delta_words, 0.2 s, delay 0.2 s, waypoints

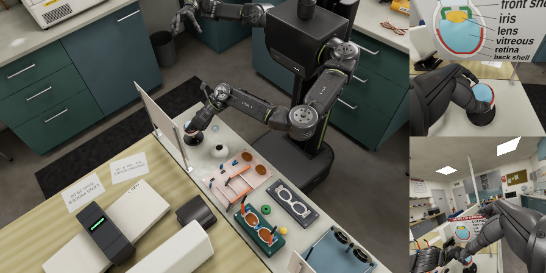R -149 663 1009, 23 42 -88, -83 -39 -40, 81, tips 13 -10 103, 18 89 104, 3 90 105, -11 90 102, -24 88 86. L -177 929 771, -54 79 29, 47 0 88, 34, tips 13 -8 105, 13 -70 105, 5 -38 53, -9 -36 47, -18 -35 43. Base. Camera 1021, -10 79 60, 99 13 0

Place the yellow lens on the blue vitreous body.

R right 0 tipaway 0 L right 0 tipaway 0 open 6t500505500i500495500m500502506r500502505l501503503 B500500500
